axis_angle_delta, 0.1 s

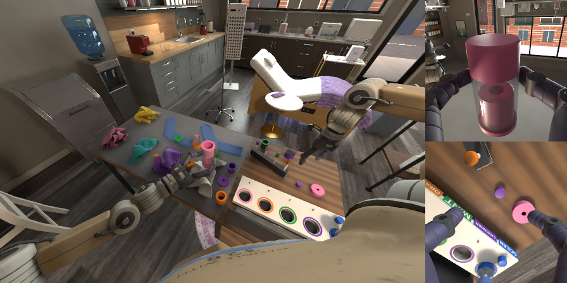R 263 -548 1024, 0 0 -100, -10 -100 0, 69, tips 0 -44 146, 0 42 147. L 397 -127 1083, 35 -94 -1, 94 35 0, 42, tips 0 28 145, 0 -30 146. Base. Head -22 46. Camera 77 -15 1513, 65 -27 -71, -38 -93 1

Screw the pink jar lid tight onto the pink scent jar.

right position: 0.0 0.0 0.0; rotation: -1.00 0.06 -0.07 0.1; gripper: 7.0; thumb: 0.0 0.0 0.0; index: 0.0 0.0 0.0
left position: 0.0 0.0 0.0; rotation: -0.94 -0.29 -0.18 0.1; gripper: 2.7; thumb: 0.0 -2.8 -1.1; index: 0.0 4.2 -1.8
base: -2.4 -2.7 -1.8
